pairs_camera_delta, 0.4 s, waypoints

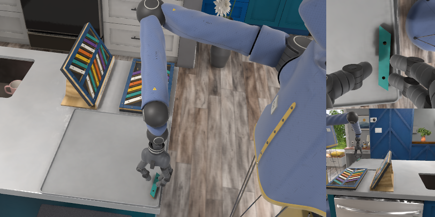R -36 280 1426, -6 73 68, 96 22 -16, 24, tips 0 -24 176, 15 23 178, -15 23 178. Base. Camera 2149, 6 -74 -67

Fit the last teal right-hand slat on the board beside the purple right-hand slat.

position x=+3 y=+16 z=+15 rotation rx=+0.1 ry=-1.4 rz=-1.4 grip=-1 thumb thumb_x=+0 thumb_y=+0 thumb_z=+0 index index_x=+0 index_y=+0 index_z=+0 middle middle_x=+0 middle_y=+0 middle_z=+0 | base forward=+0 left=+0 turn_left=+0.0
